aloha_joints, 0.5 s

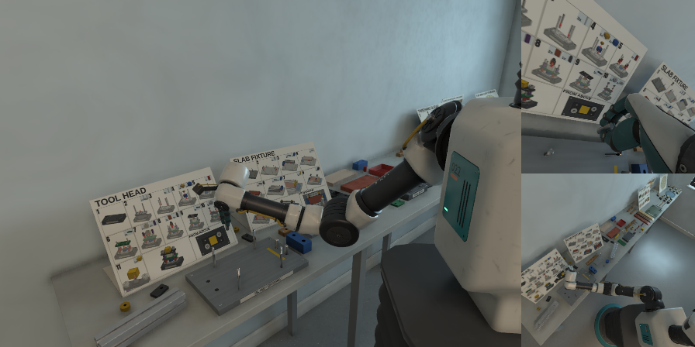R joints 32 19 72 -17 -83 56, 546 -481 144, 1 -4 -100, 42 -91 4, 3, tips 15 36 124, 24 54 125, 6 54 125, -10 43 56, -22 42 51. Torso joints 462. Base. Camera 289 464 664, 14 -93 -35, -99 -13 -4
[0.560, 0.334, 1.253, -0.294, -1.454, 0.981, 0.04, 0.015, 0.036, 0.124, 0.024, 0.054, 0.125, 0.006, 0.054, 0.125, -0.010, 0.043, 0.056, -0.022, 0.042, 0.051, 0.462, 0.000, 0.000, 0.000]

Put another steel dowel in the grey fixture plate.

[0.569, 0.062, 1.270, -0.548, -1.458, 0.989, 0.00, 0.015, 0.042, 0.122, 0.023, 0.051, 0.124, 0.006, 0.051, 0.123, -0.011, 0.043, 0.056, -0.022, 0.042, 0.051, 0.462, 0.000, 0.000, 0.000]
